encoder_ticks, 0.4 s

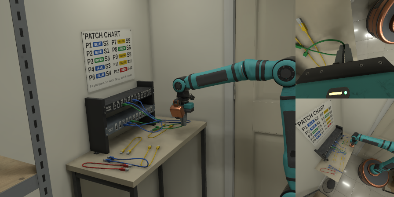R joints 1 2 103 0 75 -97, 667 -8 63, 0 0 -100, -99 -11 0, 5. Camera -175 1374 599, 60 -76 -23, -79 -61 -6
2057,2066,3220,2048,2905,941,5

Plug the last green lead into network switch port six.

2047,2103,3049,2048,3039,1020,6
